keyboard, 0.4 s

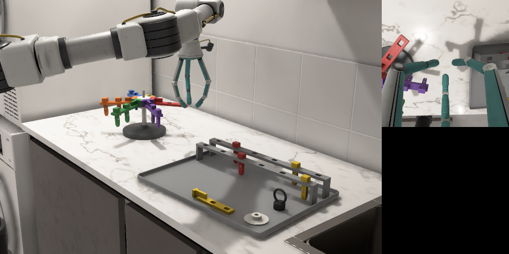R 1 445 1609, 2 100 -2, 15 -2 -99, 32, tips 0 -22 200, 20 11 200, -19 11 199. Base. Camera 588, 0 31 95, 100 0 0

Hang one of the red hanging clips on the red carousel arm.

> d61 f12 s75 e12 x1
